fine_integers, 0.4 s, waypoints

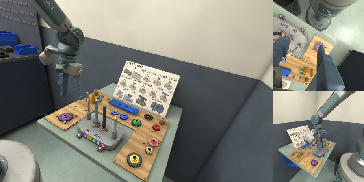R 374 -69 186, -13 11 -99, 13 99 9, 79. Base. Camera -104 -390 503, 89 0 -45, 8 -98 16
37401,-6891,18565,-1854,-29919,-1464,7947,0,0,0

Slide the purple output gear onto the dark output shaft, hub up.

43270,-329,7118,-6383,-30857,-1580,7947,-3,2,0
